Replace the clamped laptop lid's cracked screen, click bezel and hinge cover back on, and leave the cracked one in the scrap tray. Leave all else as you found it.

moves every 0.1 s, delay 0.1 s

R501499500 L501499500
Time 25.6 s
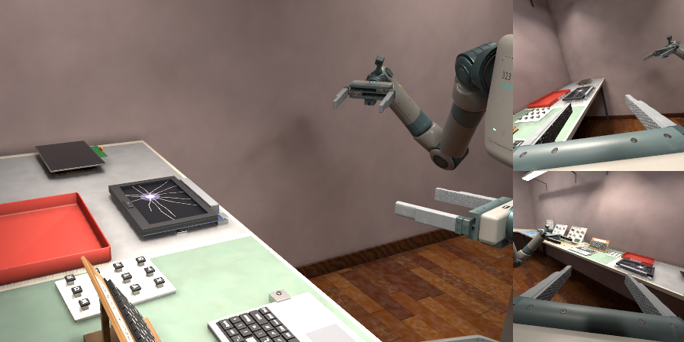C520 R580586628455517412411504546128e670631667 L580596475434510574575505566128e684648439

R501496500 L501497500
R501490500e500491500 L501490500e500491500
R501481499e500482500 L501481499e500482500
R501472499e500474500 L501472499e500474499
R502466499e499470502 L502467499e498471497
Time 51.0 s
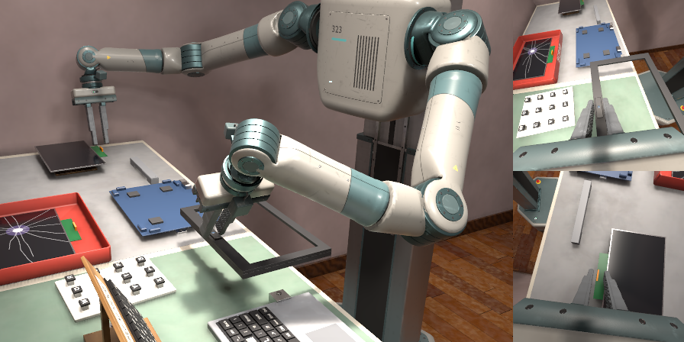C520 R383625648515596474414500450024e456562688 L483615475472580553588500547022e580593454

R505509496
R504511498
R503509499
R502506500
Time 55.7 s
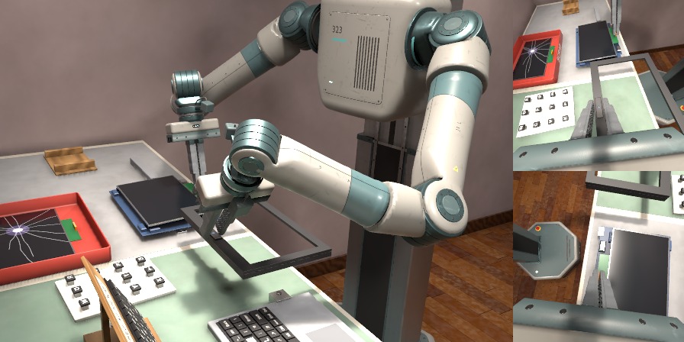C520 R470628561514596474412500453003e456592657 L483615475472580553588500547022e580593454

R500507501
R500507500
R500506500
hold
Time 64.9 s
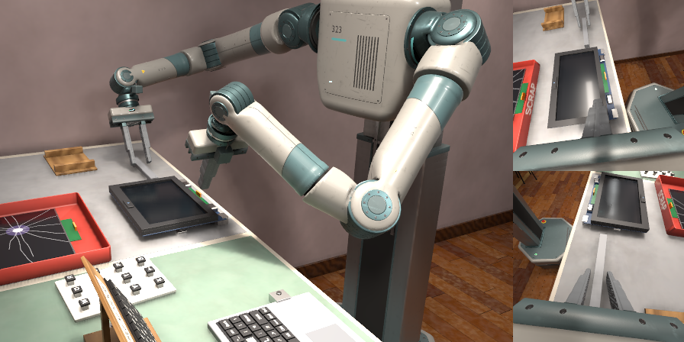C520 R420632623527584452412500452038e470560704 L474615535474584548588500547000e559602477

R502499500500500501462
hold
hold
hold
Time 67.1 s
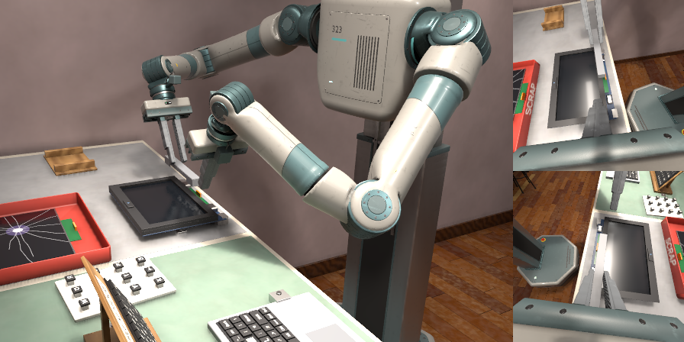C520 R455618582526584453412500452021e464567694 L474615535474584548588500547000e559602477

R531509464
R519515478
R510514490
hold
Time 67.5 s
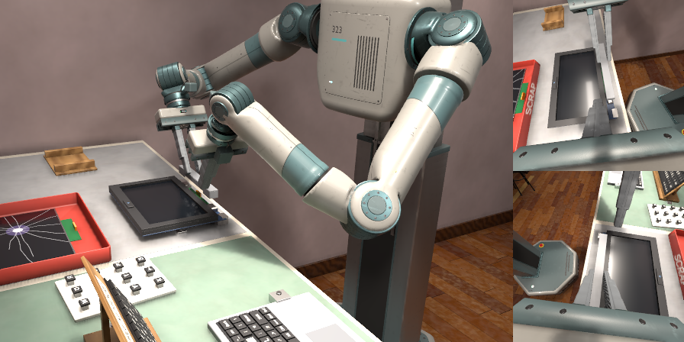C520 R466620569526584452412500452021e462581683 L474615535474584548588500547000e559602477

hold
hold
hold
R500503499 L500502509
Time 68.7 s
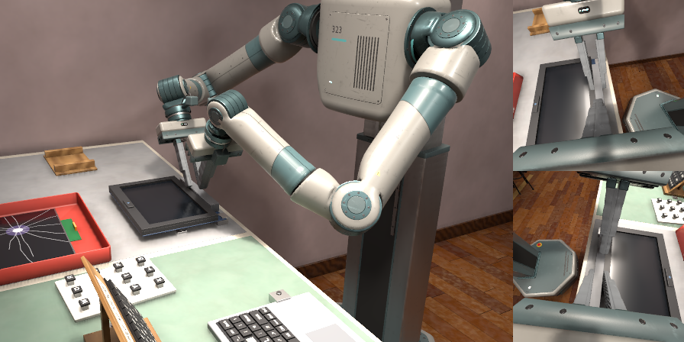C520 R466628567526584452412500452021e464585682 L471624556475584548588500547000e555607490

R501503499 L501515503
R501505500 L501511500
R501506500 L501510500
hold
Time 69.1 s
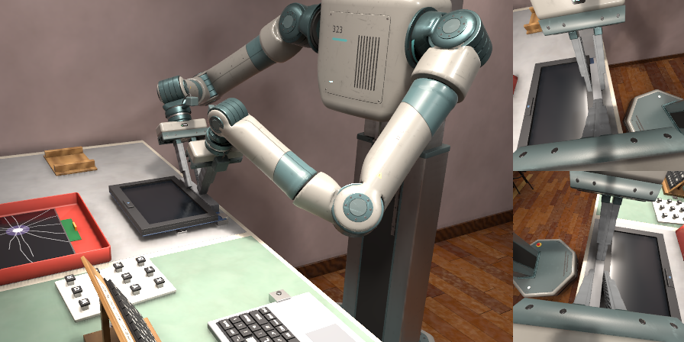C520 R466628567526584452412500452022e465585682 L471627558474583548588500547000e556609492

L501508500
R501502500 L501503500
R501499500 L501497500
R501498500 L501487500
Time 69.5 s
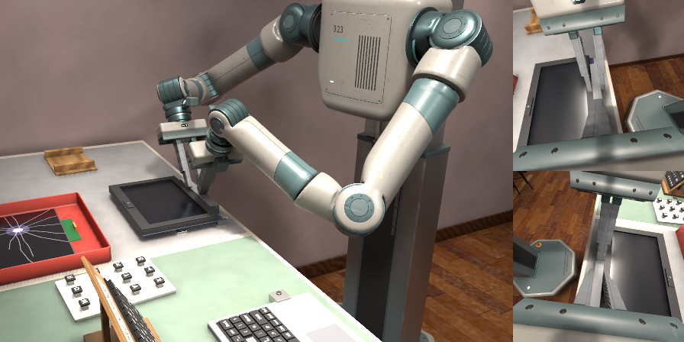C520 R466628567526584452412500452021e465585682 L471628558474583549588500547000e556610492

R501497500 L501479500
L501478500e491493501
hold
hold
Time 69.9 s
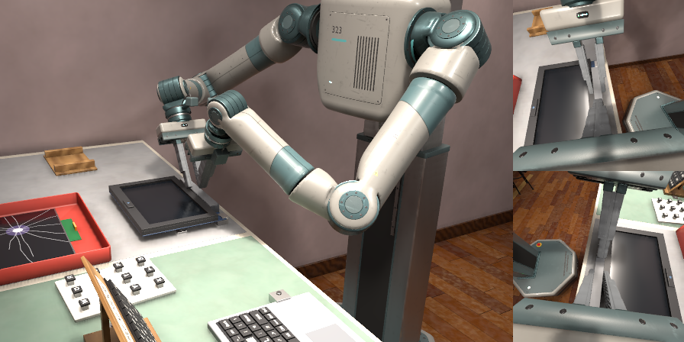C520 R466628567526584452412500452021e465585682 L471623558474584548588500547000e554608491

hold
hold
R501497500500500500516
hold
hold
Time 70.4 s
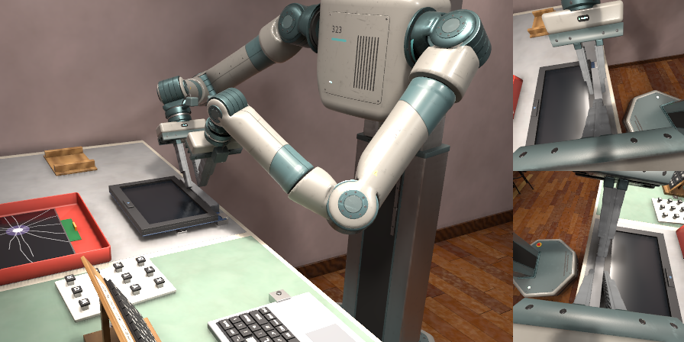C520 R466628567526584452412500452026e465585682 L471622558474584548588500547000e553608492

hold
R501499500 L502498498500500500523
R501491500 L504493492
R500481502500500500521 L507486482500500500540
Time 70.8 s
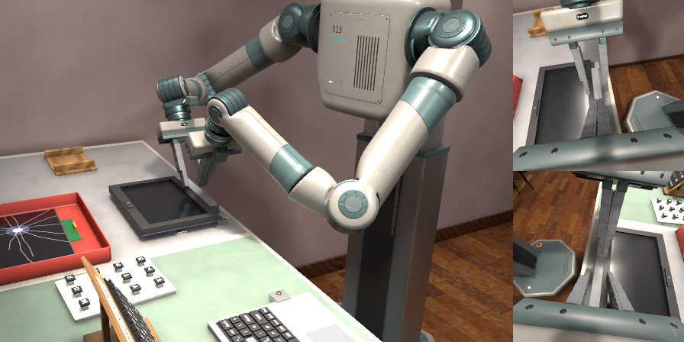C520 R466628567526584452412500452037e464585682 L471622558474584548588500547015e554608492

R495471509 L511477470500500500540
R488464517500500500539 L515470461500500500540
R480463526 L517465456500500500540e507476457
R476464533500500500527 L517465455500500500536e508473454
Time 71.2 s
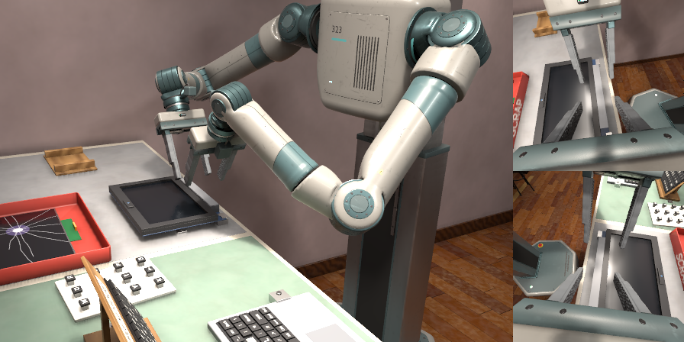C520 R464620570526584452412500452087e462580684 L474616550474584548588500547092e555605485

R474466536 L515469460e508475460
R474468535500500500514 L512475469e507478467
R478473530 L508484481e504484478
R483479524 L505491490
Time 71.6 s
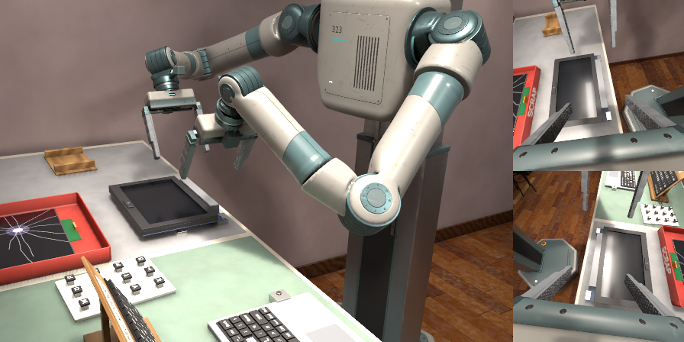C520 R456609581526584452412500453128e462564694 L478606537474584548588500547128e558597472

R490487515
R495492507
hold
hold
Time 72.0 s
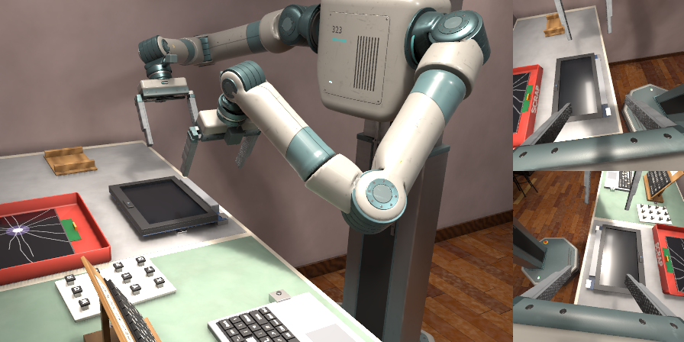C520 R451604587526584452412500452128e462555699 L479604534474584548588500547128e558595469

hold
hold
hold
hold
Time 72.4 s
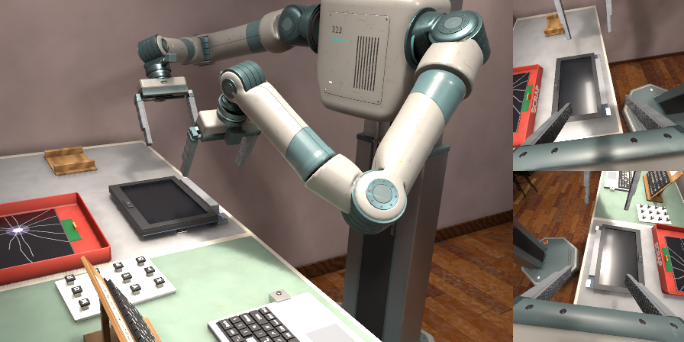C520 R451604587526584452412500452128e462555699 L479604534474584548588500547128e558595469

hold
hold
hold
hold
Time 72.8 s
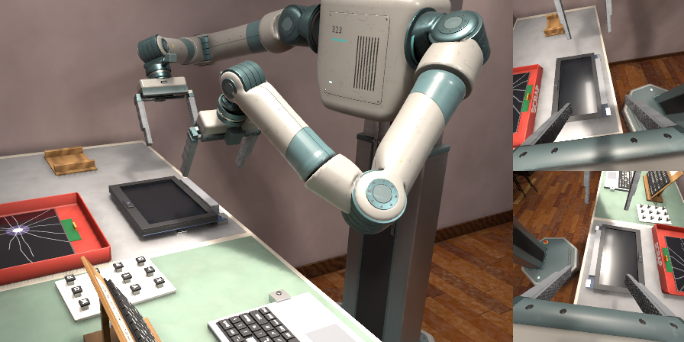C520 R451604587526584452412500452128e462555699 L479604534474584548588500547128e558595469

done
